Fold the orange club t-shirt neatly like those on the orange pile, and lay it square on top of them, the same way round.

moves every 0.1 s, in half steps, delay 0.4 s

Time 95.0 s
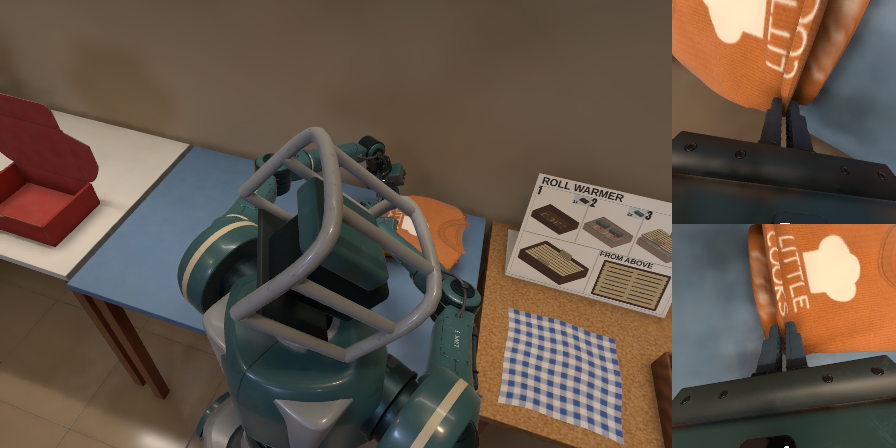C547 R547732457537580548592475471006e566683367 L557733494544590506413541527007e471672449

L498500504
hold
L499502502
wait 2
R496506500498500504500 L497504501
R492510502499500506500 L494506503
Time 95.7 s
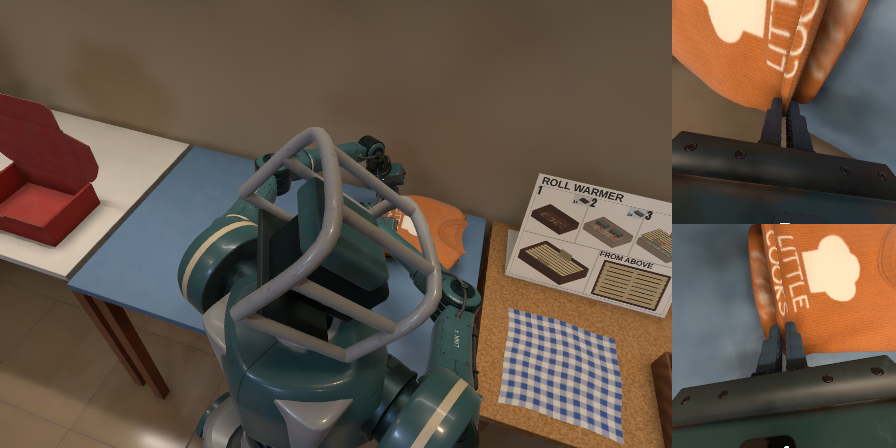C547 R547732457537580548592475471006e566683367 L557733494544590506413541527007e471672449

R489512503 L493508505501500503500
R487514502499500506500 L491510504
R487514502 L492510502
R487514502499500506500 L491510504
R490514502
hold
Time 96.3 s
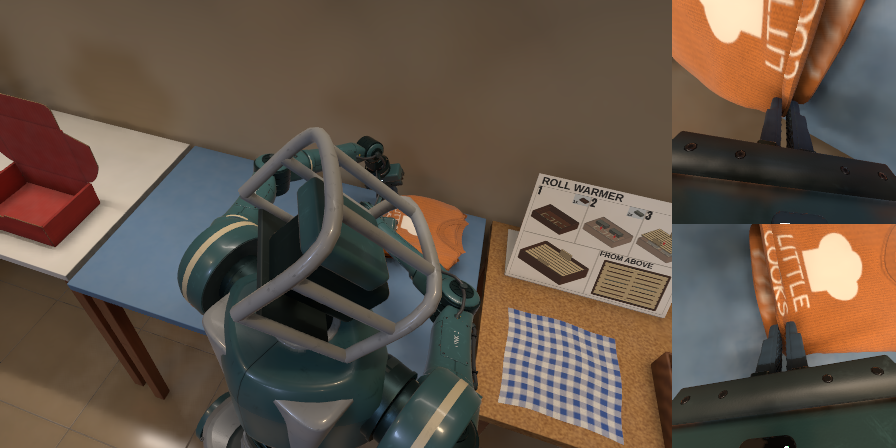C547 R546732458536580548593476471007e566683368 L556734495543590507412540527008e471673449

hold
R493512501497498505510 L498506504501500503508
hold
hold
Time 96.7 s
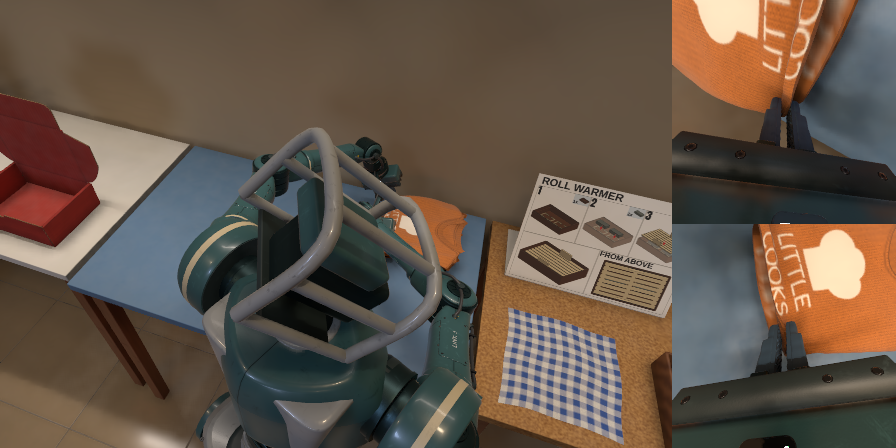C547 R545733458535581548593477471008e564683368 L555735495543590507412540527009e470673449

R503508499499502502497
hold
hold
R501508498499500502516 L502500501500500500515
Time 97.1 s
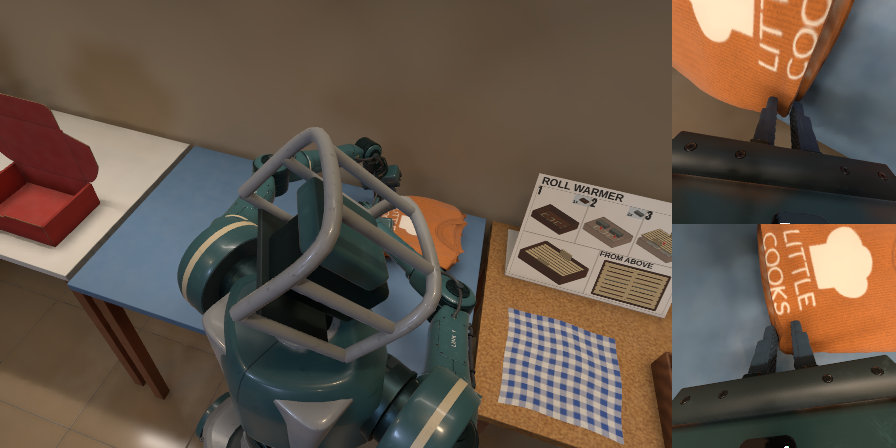C547 R544734458533582547594478472018e564683368 L554736495542590507412539527017e470673449

R498504499500500504500 L499498502
R497502501501500507516 L494496503501500503516
R494494503501500512500 L488490505502498508500
R488484505504500514504 L484484505505498512504
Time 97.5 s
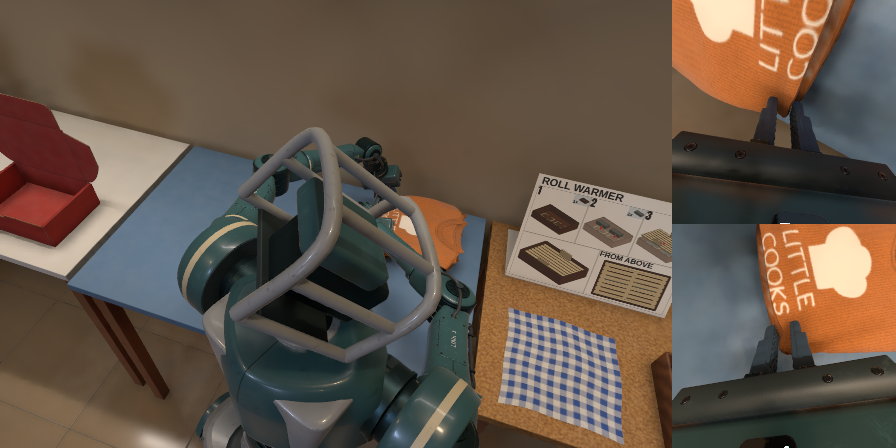C547 R544734458533582547593479471016e564683368 L554735495542590507412539527017e470673449

R486476506504500514500 L484476505503500511500
R486470504504500514504 L486468506502500510504
R490460502503500511500 L490460502502500508500
R496450498502500505504 L495452497502500505504
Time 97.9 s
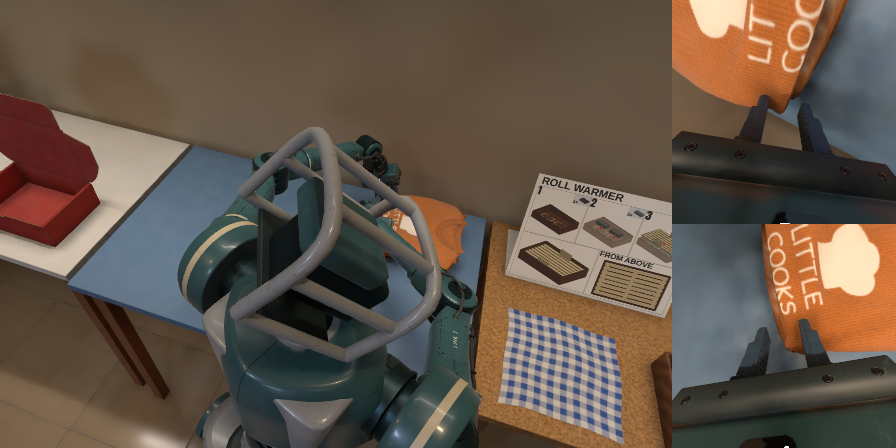C547 R542733459528583548595485472039e565684368 L553734496539592508410535527040e470672449

R501440494 L499442493
R503438490 L503438490498500499500
R504458493499500497500 L504456493
R502484496
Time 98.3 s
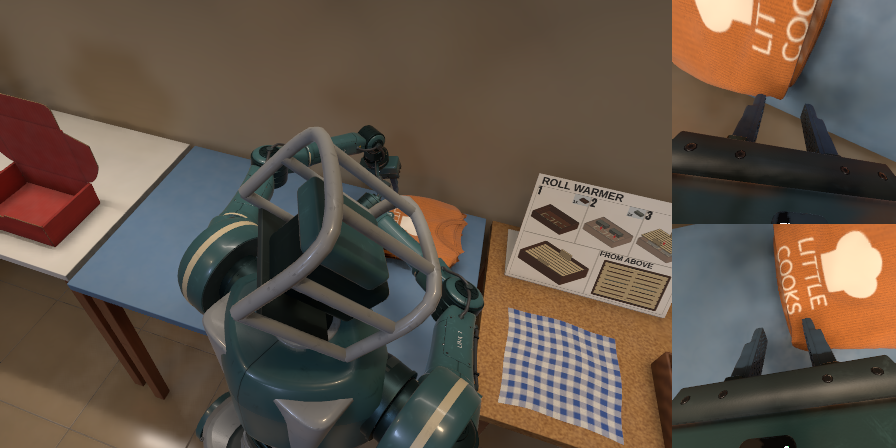C547 R540726459521584551596494471047e567682367 L550727496533594510408529528048e470668450

L500500500
hold
R501498498500500500505 L501498498500500500505
R508494486 L503490495
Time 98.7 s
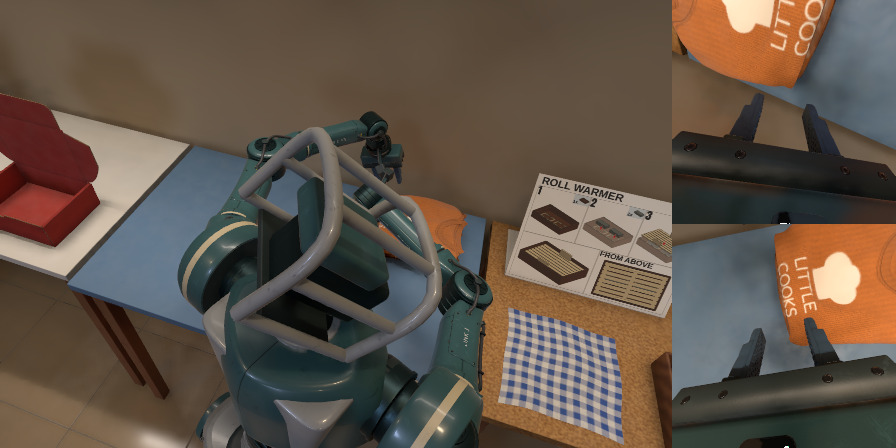C547 R540715458521584551596493471048e570677368 L550716495533594510408529528048e468662450

R518488471499502502510 L503480490499502502510
R526484459496502503500 L506470485496502503500
R528482451496502503508 L509464480496504503507
R532484444496502500500 L510462476496504503500
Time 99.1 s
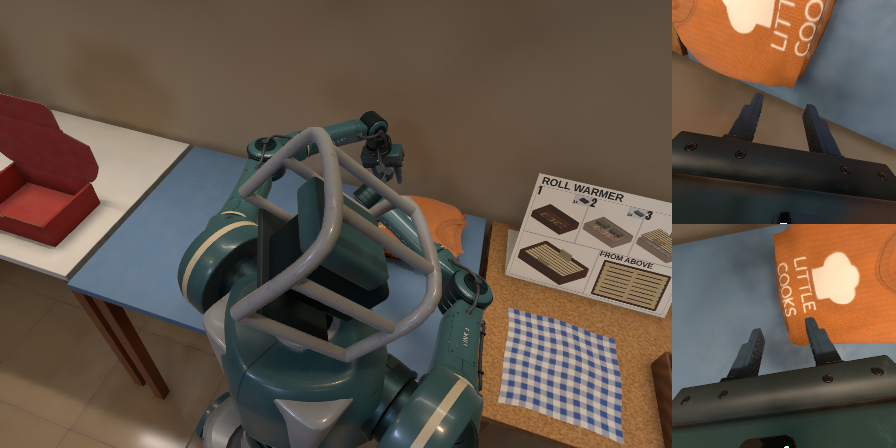C547 R540715457521584550596493471053e570677368 L550716495533594510408529528053e468662450

R536482440496502500508 L510462473495502504508
R540482437495502502500 L509464471495502504500
R545486433494502503506e554510458 L511468467495504504506
R547490430494502503500 L513470464495504504500e507476495
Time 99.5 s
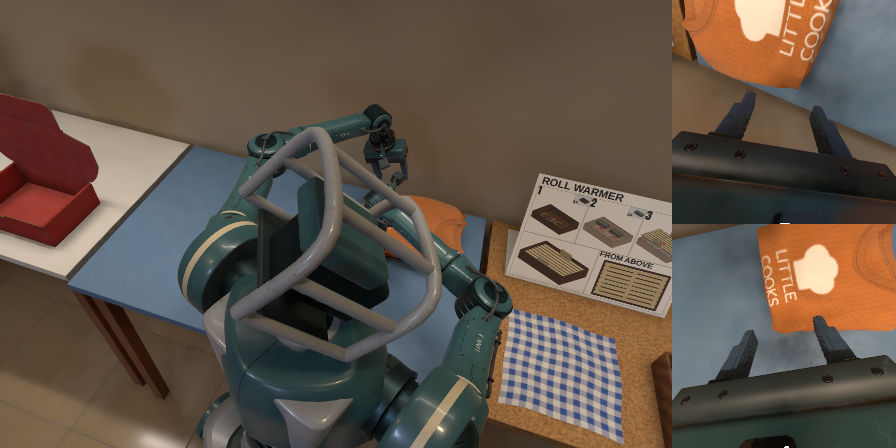C547 R546712448521585549595494470068e578677364 L552710491531595507408528529066e469660450

R547490428493502505505 L512472461495502504506e511478497
R547490428493502505500 L514472457495502502500e508480498
R550492427493500505506 L513476455495502502506e505488498
R550492427493500505500 L514476453495502502500
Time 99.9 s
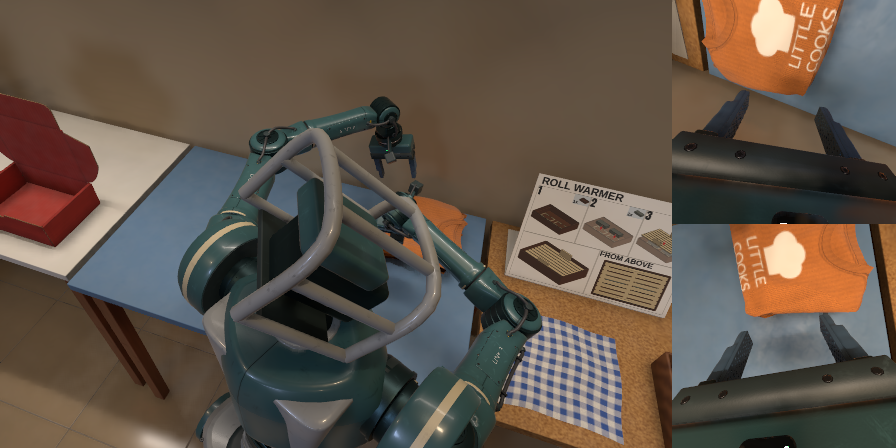C547 R554708435520587546595494469082e590678356 L554702485529596504408526530080e471656450

R550494427491502504505 L513478450495502504505
R551494430491502504500 L513480450496502503500
R550494431493502505505 L511482449495502502505
R548496435493500505500 L511486449495502502500
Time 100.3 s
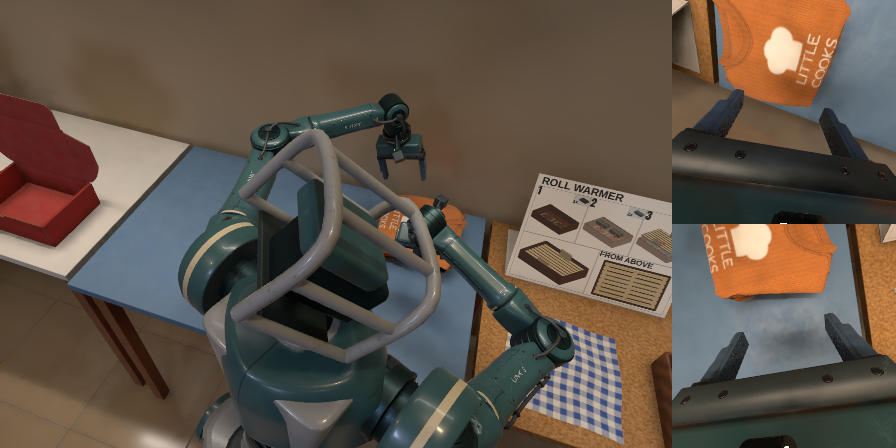C547 R564706420517589542595496469093e601679344 L557697476527596500408526530092e472652449

R545498440494500503504 L513488450496502503505
R543500446494500503500 L511492454496502503500
R540498451494502503503 L510494456496502503500
R534500457 L507496461495502502500
